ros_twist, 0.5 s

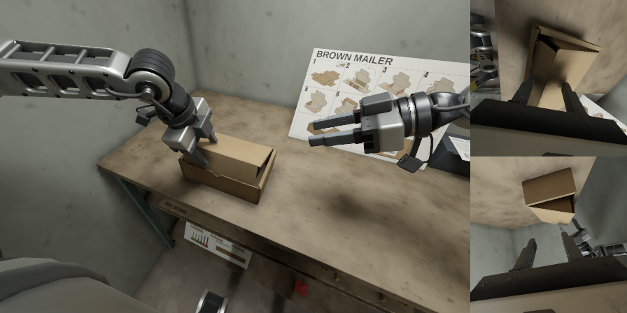R 444 -41 199, 10 86 -50, -99 11 0, 50. L 399 194 120, 32 -18 -93, 94 -2 33, 55. Base. Head 19 45. Camera 117 26 414, 67 23 -70, 32 -95 0

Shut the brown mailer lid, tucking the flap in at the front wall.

right_twist: {linear: {x: 0.000, y: 0.000, z: 0.000}, angular: {x: 0.00, y: 0.00, z: 0.00}}
right_gripper: {position: 0.050}
left_twist: {linear: {x: -0.033, y: 0.000, z: -0.050}, angular: {x: 0.15, y: 0.58, z: -0.08}}
left_gripper: {position: 0.069}
cmd_vel: {linear: {x: 0.000, y: 0.000}, angular: {z: 0.000}}
head: {pan: 0.00, tilt: 0.00}
